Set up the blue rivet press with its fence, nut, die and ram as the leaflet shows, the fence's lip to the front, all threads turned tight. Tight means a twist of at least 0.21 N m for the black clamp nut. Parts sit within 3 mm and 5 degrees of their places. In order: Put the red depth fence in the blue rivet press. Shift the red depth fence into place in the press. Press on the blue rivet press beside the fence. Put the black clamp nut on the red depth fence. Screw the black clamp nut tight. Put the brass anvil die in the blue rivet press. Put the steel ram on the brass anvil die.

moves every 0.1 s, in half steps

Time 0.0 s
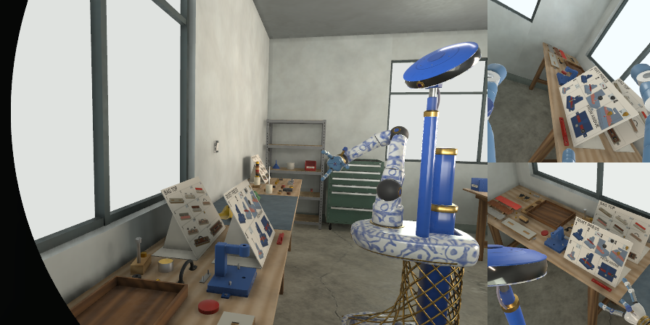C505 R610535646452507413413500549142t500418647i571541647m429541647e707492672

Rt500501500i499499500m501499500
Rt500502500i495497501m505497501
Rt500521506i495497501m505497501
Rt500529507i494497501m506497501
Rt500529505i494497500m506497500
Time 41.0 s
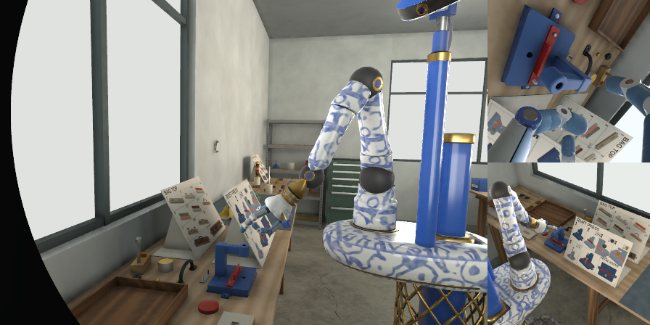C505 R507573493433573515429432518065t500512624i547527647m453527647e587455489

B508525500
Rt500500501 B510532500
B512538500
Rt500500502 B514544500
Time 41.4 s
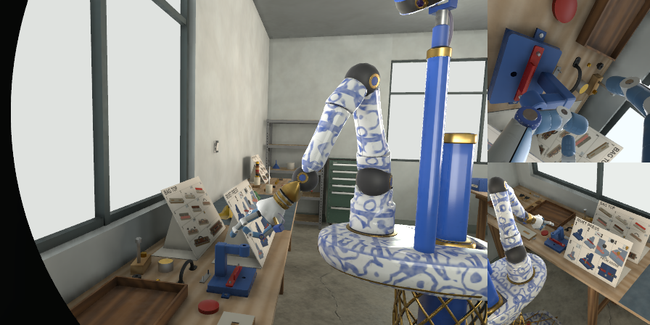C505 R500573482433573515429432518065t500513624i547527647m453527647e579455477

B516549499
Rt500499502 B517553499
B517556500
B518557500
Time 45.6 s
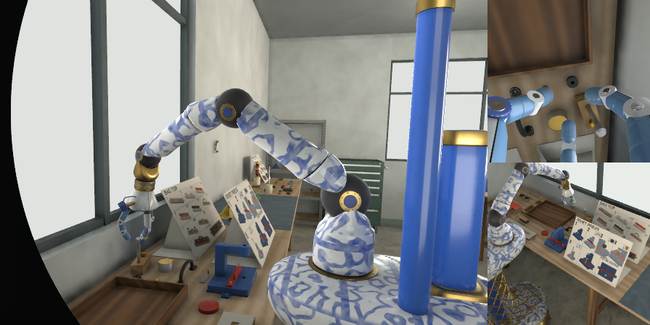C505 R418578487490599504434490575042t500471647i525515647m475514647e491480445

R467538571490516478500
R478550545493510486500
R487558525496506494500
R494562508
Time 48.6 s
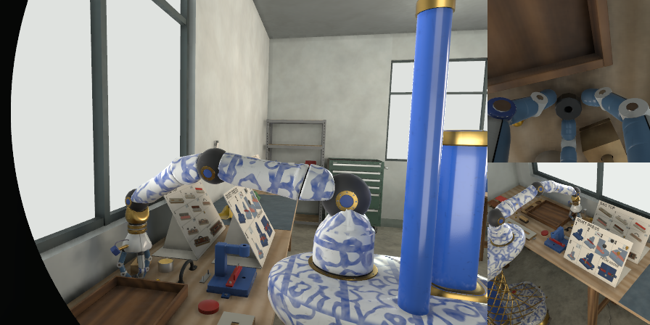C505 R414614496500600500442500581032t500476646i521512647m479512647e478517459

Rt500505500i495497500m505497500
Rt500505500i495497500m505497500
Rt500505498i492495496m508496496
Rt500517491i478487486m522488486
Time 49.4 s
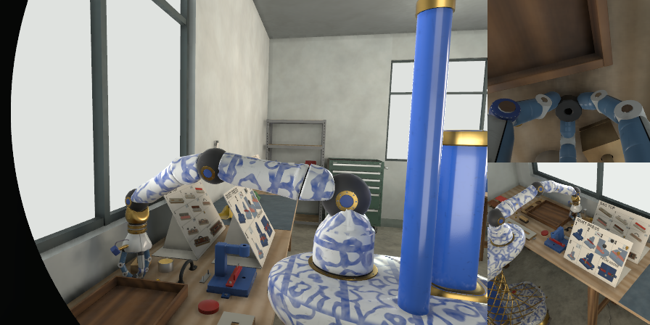C505 R414614496500600500442500581022t500481646i515511646m482509646e478517459

R500482500
R500470500m536482472
R500462500
R503462499
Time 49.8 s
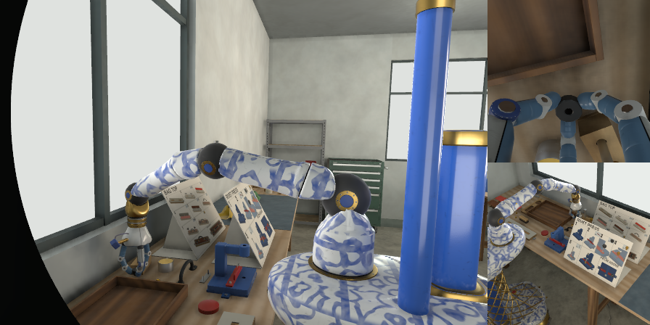C505 R414608496500600500442500581022t500481646i516511646m483509646e479513458

R503468499
R500478500
R500486500
hold
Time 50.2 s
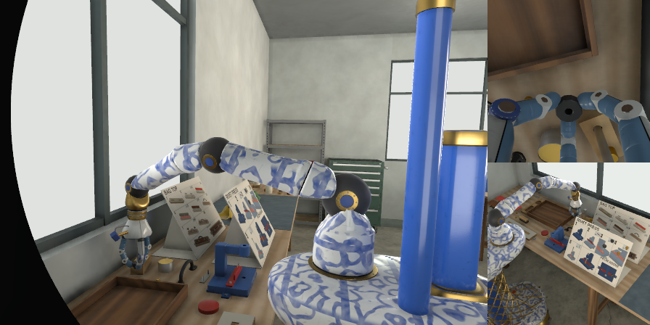C505 R414603495500600500442500581022t500481646i516511646m483509646e479510457

hold
hold
R500482500i468478473
R504464502500498500500
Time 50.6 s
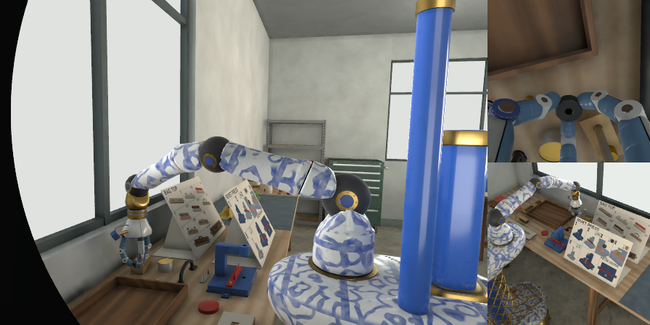C505 R414601495500600500442500581022t500481646i516510646m483509646e480509457

R518450503506486502500e515444480
R536444507512472507500e527410468
R562452512520452515500e549380467
R586464518526436520500
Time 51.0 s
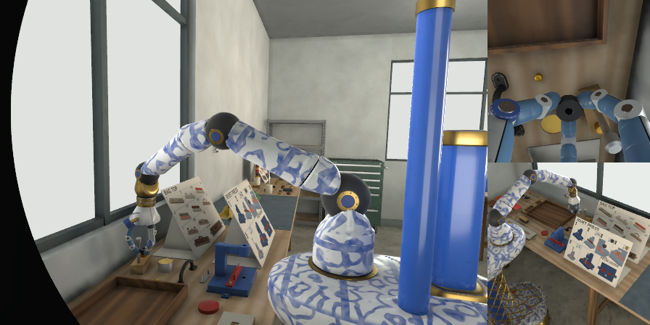C505 R421591497492599507426489566022t500481646i516510646m483509646e486490452

R599470519528428516500
R602474520528426512500
R602474522526424505500
R602472522526424496500
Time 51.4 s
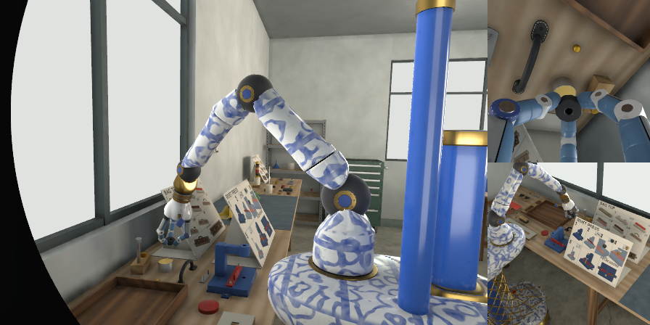C505 R443584502474595517405472513022t500481646i516510646m483509646e506468456

R602474522525426487500
R602476522525426483500
R602478522520424478500
R602480522513424475500
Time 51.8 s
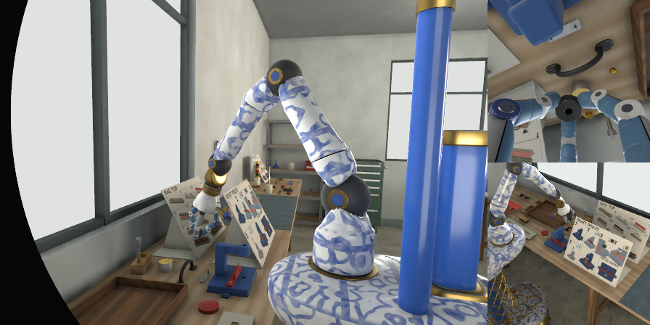C505 R465579506473595519413485454022t500481646i516510646m483509646e525458461

R599484523506426472500
R597490522501426468500
R593494523495426467500
R587498520490430467500
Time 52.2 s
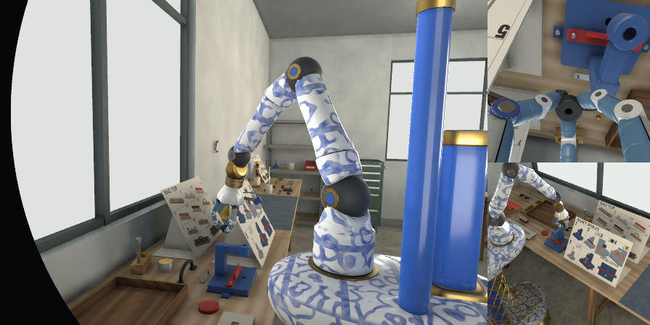C505 R486576510486599508451500413022t500481646i516510646m483510646e537456466

R570510515490446472500
R548524510494462480500
R526538505497478488500
R510546502498492495500
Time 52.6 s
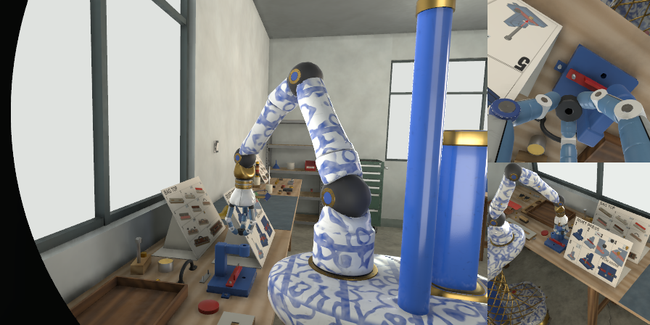C505 R498580512499600500480500402022t500481646i516510646m483510646e538458471

R502536501
R500522500
R501510498
hold
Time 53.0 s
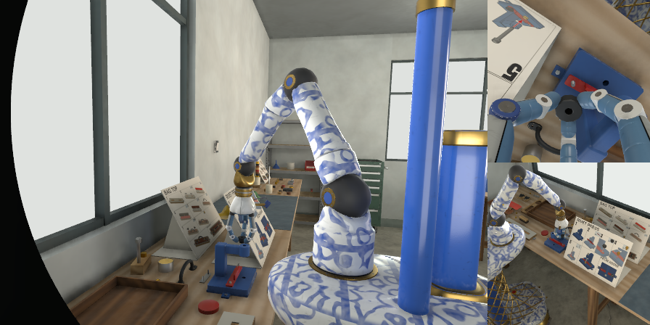C505 R498586512500600500481500402022t500481646i516510646m483510646e536461475

R500500500
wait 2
R499506497
R496514494i468478474
R493526491
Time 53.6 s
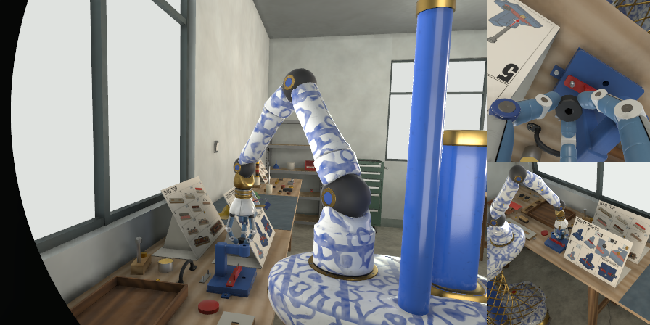C505 R498588511500600500481500402022t500481646i516510646m483510646e535461475

R492536488
R494538489
R495536491
R497530497
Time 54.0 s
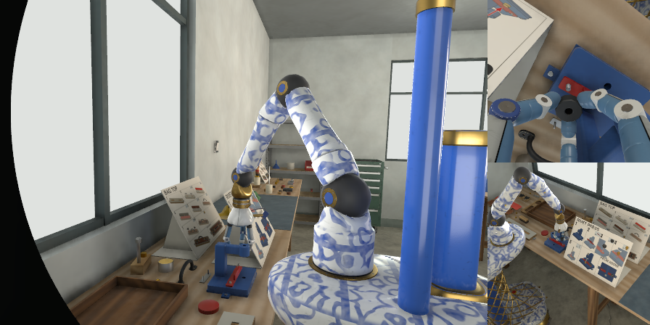C505 R497596509500600500481500402022t500481646i517510646m483510646e531465479

R500526500
R500524500
R499518502
R499512502
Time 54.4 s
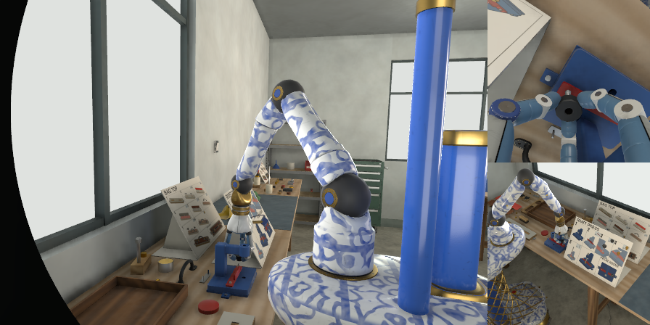C505 R497601509500600500481500402022t500481646i517510646m483510646e528468482

R500508500
hold
hold
hold
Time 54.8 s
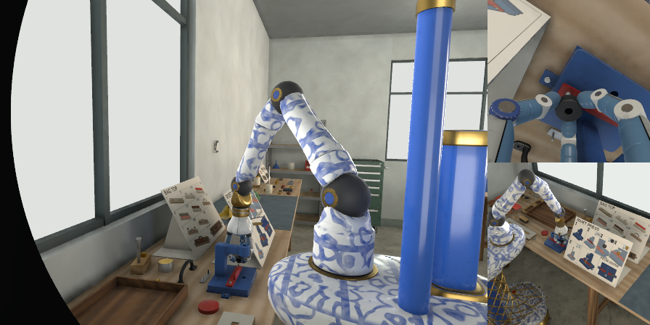C505 R497602509500600500481500402022t500481646i517510646m483510646e528469482

R499502502500496500500
R499506502501492498500
R497508501
R498508499503498499500
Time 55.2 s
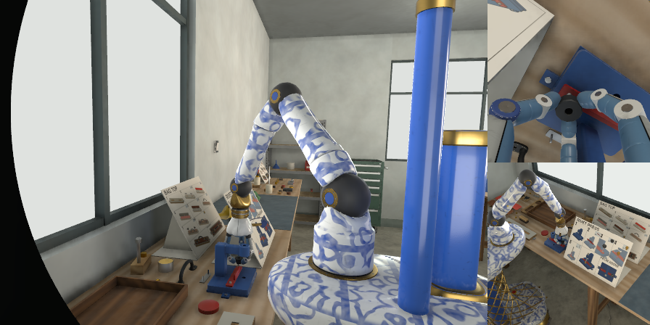C505 R496604509501600500484500401022t500481646i517510646m483510646e527469483

R500510500
R500510500500502500500
R500508500500514500500
R500504500500526500500
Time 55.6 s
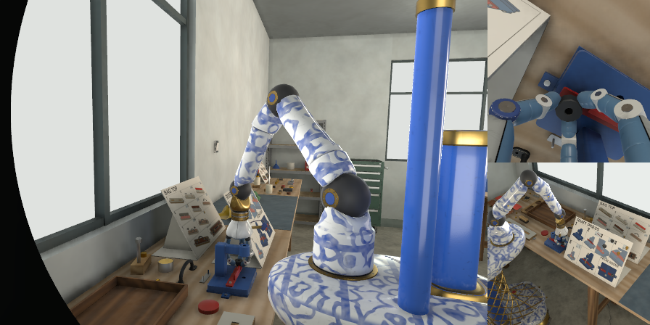C505 R496606509501600501478501403022t500481646i517510646m483510646e525471483

R501502498500520500500
hold
hold
Rt500522488i474484483m528485481
Rt500508497i490494496m510494496
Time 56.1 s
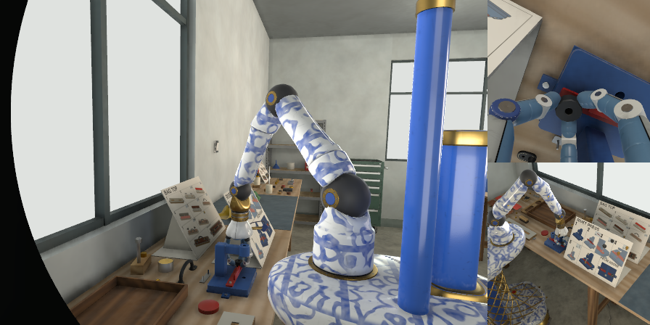C505 R496606509501600501472501404022t500481646i517510646m483510646e524471482

Rt500499500i501500500m500500501
R502498501t500499500i501500500m499501500
Rt500499499i501500499
Rt500498499i502500499m499501498
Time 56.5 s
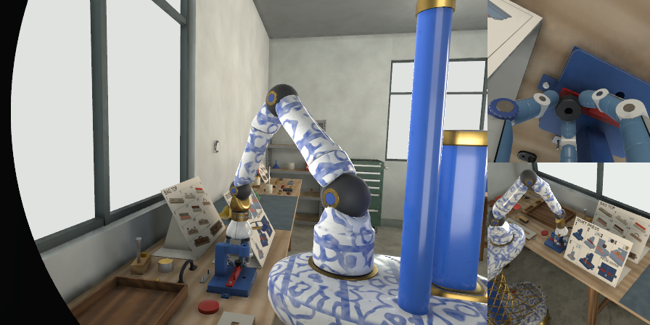C505 R497606509501600501472501404028t500479646i518511647m480511647e525471482

Rt500497500i503501500m499501499
Ri503501500m499501499
Rt500499500i501501500
R500494500500498500500
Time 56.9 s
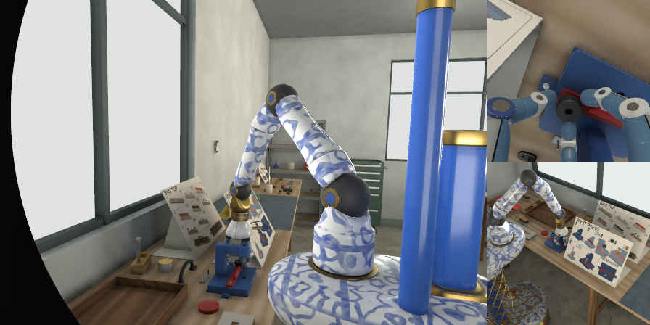C505 R497606509501600501472501404032t500476646i521512646m479512646e525471482

R498486499500496500500i501501500m499501500
R496476500499492497500t500499501
R491472505496490494500t500498501m499501501
R478480515491494485500m499500501e480512500
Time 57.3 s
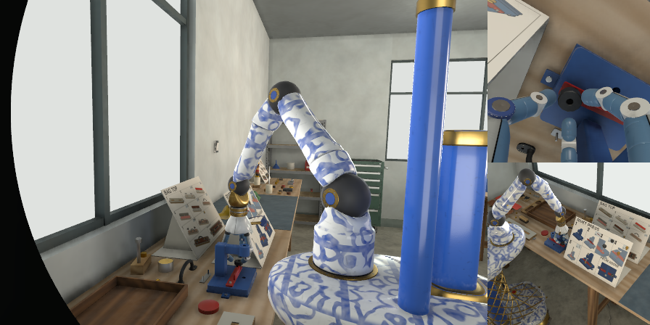C505 R496601510503600500477501403034t500475646i522513646m478513646e526469481

R467490521489498480500i501500500
R469498517490500483500
R480498511492500488500
R491498505496500494500
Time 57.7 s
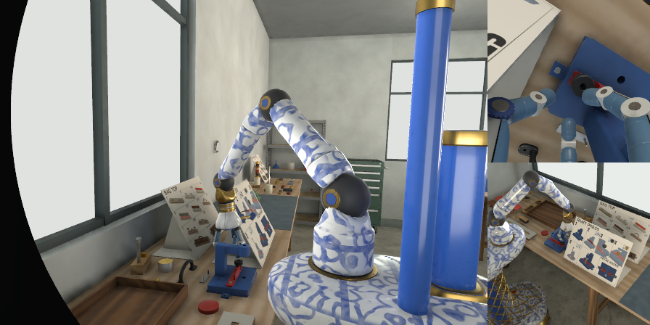C505 R490600513516598492478496403036t500474647i522513646m478513647e519475483

hold
hold
hold
Rt500503501i500500501
Rt500518500i495499502m501500504
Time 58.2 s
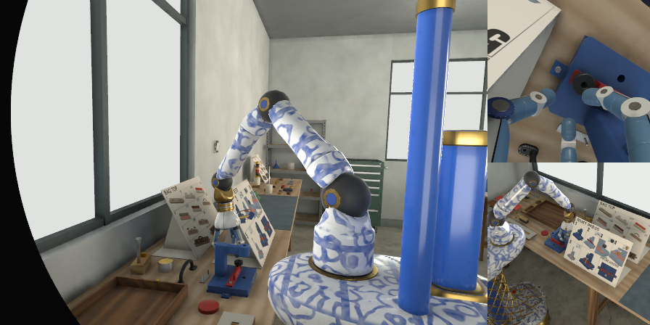C505 R490600513517598492478496403035t500475647i523513646m478513647e519475484

R500500500t500537496i494500506m505497507
Rt500547488i491500508m505497508
Rt500541484m506495504
Rm505496501
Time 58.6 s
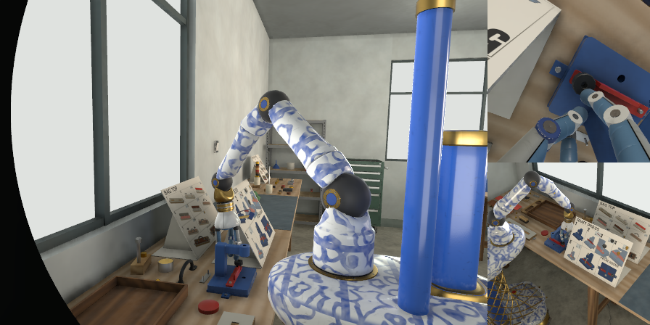C505 R490600513517598492478496403025t500515642i518514654m479512655e519475484

Rt500511492i497499500m504497500
Rt500502498i498499499m503498499
Rt500495504i497496493m510494490
Rt500482511i497495477m505498476
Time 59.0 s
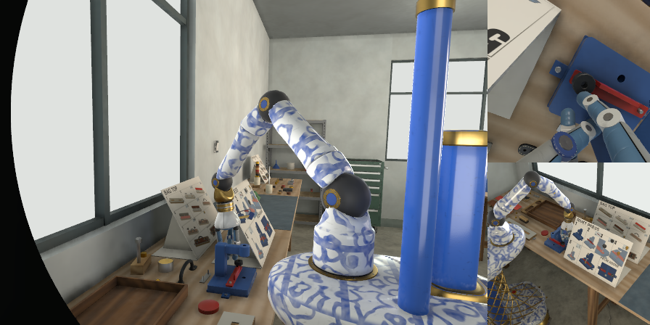C505 R490600513517598492478496403025t500531633i512511653m487506653e519475484

Rt500476512i503497460m501501461
Rt500476510i507501465m491506464
hold
Rt500486507i501503487m501503485
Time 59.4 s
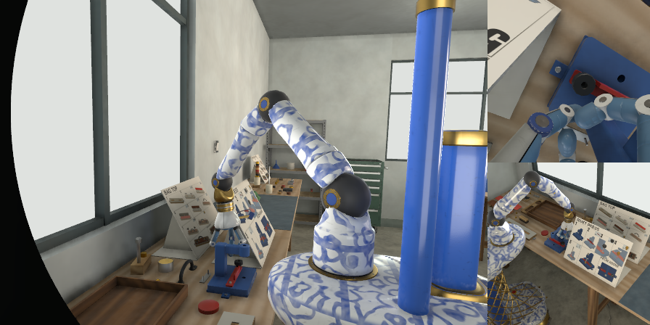C505 R490600513517598492478496403010t500506644i514508614m486507613e519475484

Rt500494503i502502494m498502497
Rm498501498
R500508500t500497501
R501520498
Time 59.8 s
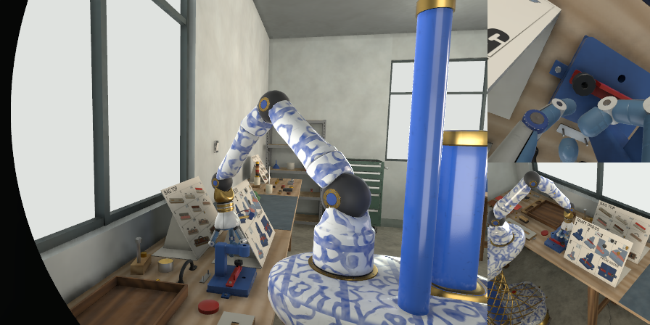C505 R490600513517598492478496403009t500501647i516510609m484509609e519476484

R501526498
R501524498499500502500
R505516493492500503500
R511506485484502506500
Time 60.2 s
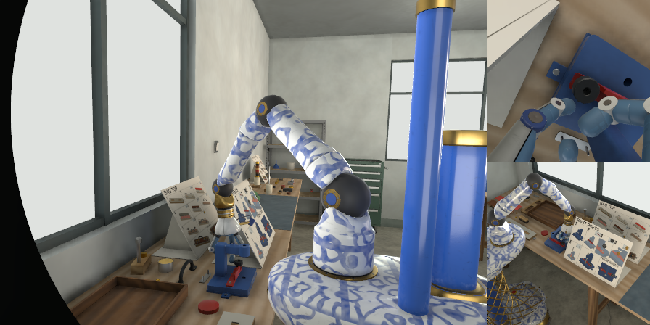C505 R490605513516598491478495403009t500500647i516510608m483509608e518478486

R516500489491502507500
R514500504508498501500
R517500512520498498500
R526498511522500499500
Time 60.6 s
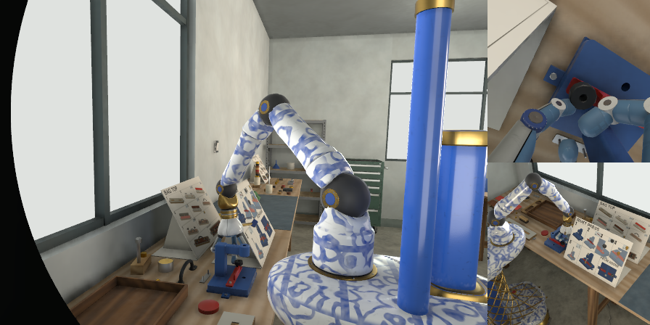C505 R492606512513599491478494403010t500501646i516510608m483509608e520476486

R533498505515500500500
R534500497507500503500
R528500490498500506500
R524500484491500507500t500504499
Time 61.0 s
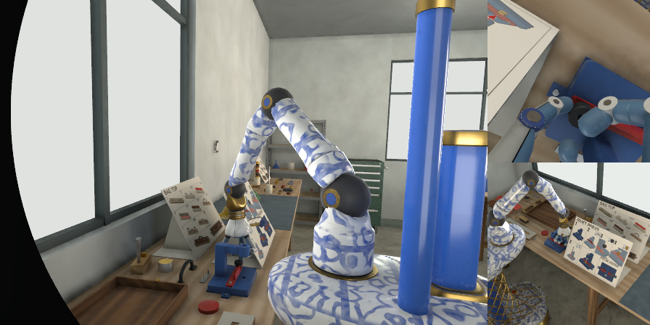C505 R499605513510599499478501402012t500497648i516510608m483509608e522473484

R518500479482500507500t500505498
R510500478475500507500
R508500486486500503500t500506497
R511500500511498494500t500506496
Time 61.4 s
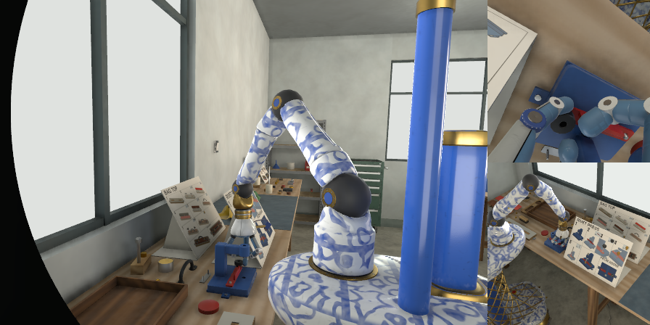C505 R501606509506599486478488403011t500498648i516510608m483509608e529474488

R505500513527496488500t500505497
R490500524529492482500t500500499
R470498528522494484500t500498501
R454498521511500496500t500497502
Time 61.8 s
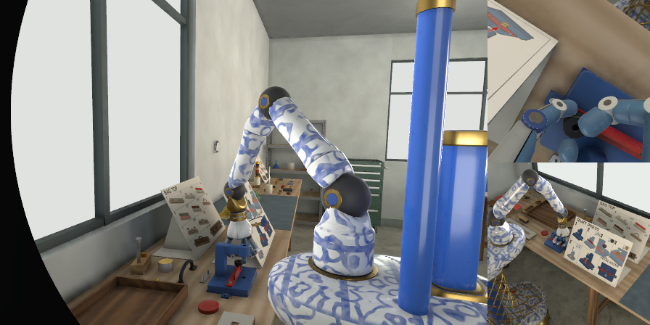C505 R500606514517598505482508402011t500502645i516510608m483509608e518473480

R453500508497506503500
R457500494480508502500
R470500483471506503500
R494500480469504506500
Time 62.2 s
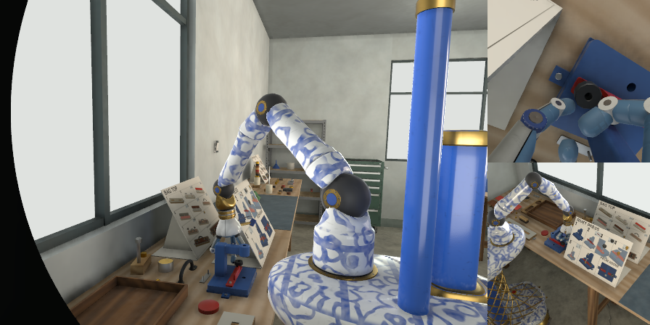C505 R491606513516598492477496403010t500500647i516510608m483509608e518478486

R510500487484500506500
R514500504507498503500
R517500512520498500500
R526498511520500498500
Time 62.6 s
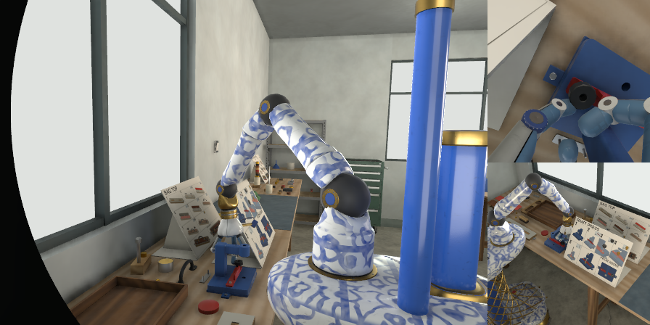C505 R492606512513599493478496403010t500501646i516510608m483509608e520477486

R533498505515500500500
R536500498507500503500
R531500489499500506500
R524500484491500507500t500504498
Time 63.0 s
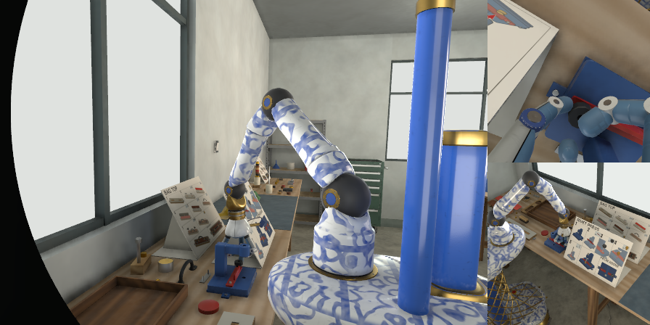C505 R498606513510599499478501403012t500497649i516510608m483509608e522473484

R520500480482500505500t500505497
R511500479475500507500
R509500484486500503500t500506496
R511500500511498496500t500507496
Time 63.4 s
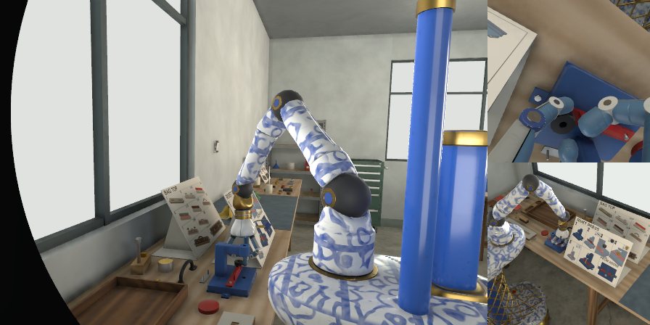C505 R502606509507599486478488403010t500499647i516510608m483509608e529474489

R504500515527496488500
R489500526530492480500t500500501
R470498528522494484500t500498502
R456498520511500496500t500497502
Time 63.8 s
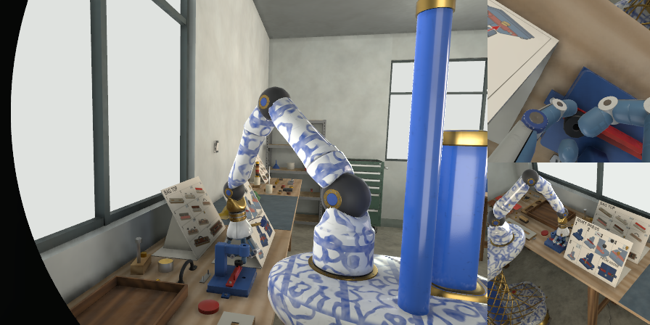C505 R500606514517598505482508402010t500501646i516510608m483509608e518473481

R453500508497506503500
R455500494480508502500e499524528
R467498490476506500500
R485498494487504501500
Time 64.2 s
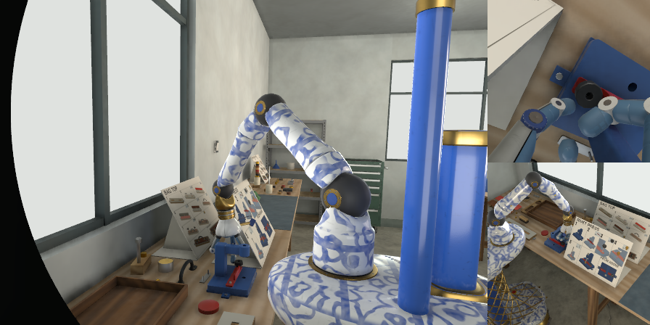C505 R490606513517598494477498403010t500500647i516510608m483509608e517478485

hold
hold
hold
R508500492489500504500
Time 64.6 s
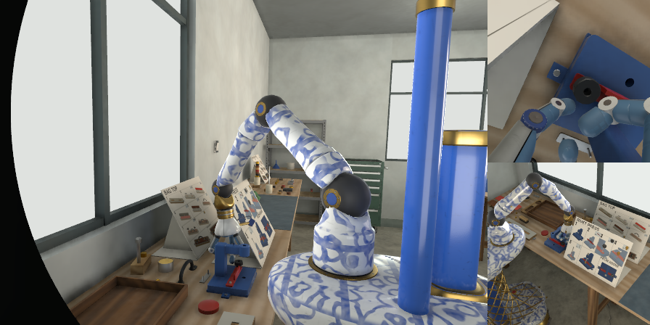C505 R490606513516598492476496403010t500500647i516510608m483509608e517478485

R513500484482498507500
R515500496496498505500
R513500510515498500500
R521500511520498498500
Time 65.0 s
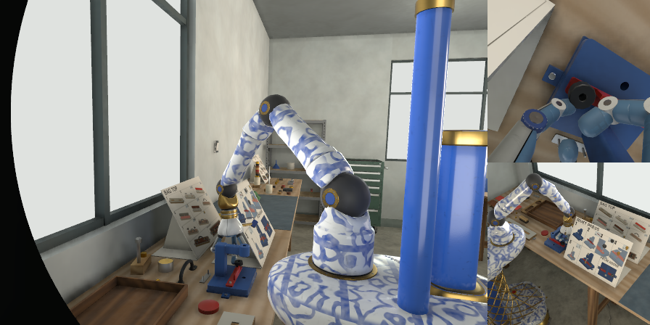C505 R492606512513598489478492403010t500501646i516510608m483509608e520477486

R529500508518500499500
R532500501512500503500
R529500493505500504500
R527500488495500507500
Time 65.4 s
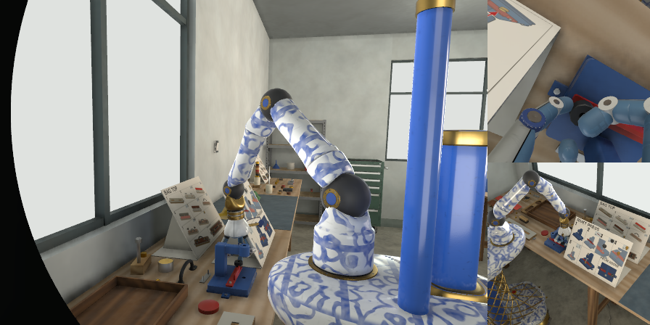C505 R497606514512599500478502402011t500497648i516510608m483509608e521473483

R522500484486500507500t500504498
R513500480480500506500
R507500479478502506500t500505497
R510500491498500499500t500505497
